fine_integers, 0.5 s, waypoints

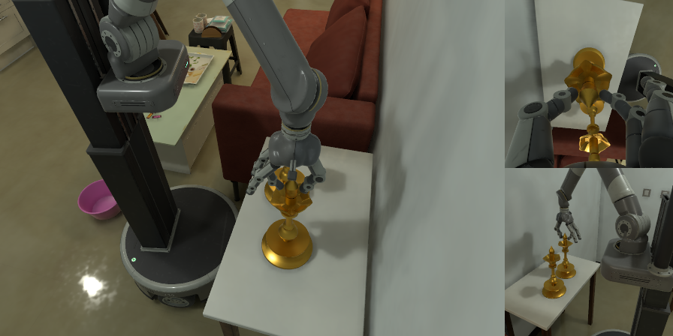R 499 -306 1026, 0 0 -100, -99 11 0, 38, tips 0 -32 176, 30 98 175, 0 29 178, -30 98 175. Base. Camera 467 -830 1672, -8 66 -74, 100 8 -4
49899,-30593,102616,20903,-23435,76,3765,0,-3166,17579,3035,9811,17473,0,2930,17763,-3034,9754,17487,0,0,0

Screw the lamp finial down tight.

49880,-30605,102517,29478,-10770,-30,4022,0,-3255,17575,3034,12326,15762,0,2992,17763,-3034,12345,15766,51,-1,9
